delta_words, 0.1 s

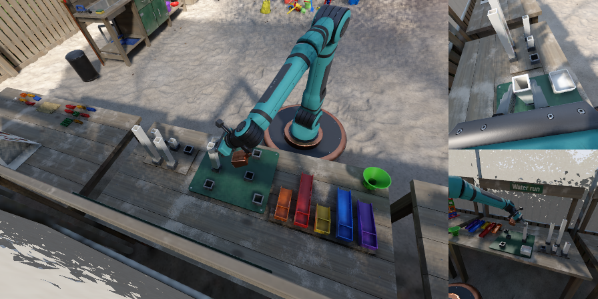R -125 705 526, -70 67 26, 35 0 94, 30. Camera 893, -9 81 59, 99 11 0

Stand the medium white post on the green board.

R down 6 away 1 tipaway 0 close 11
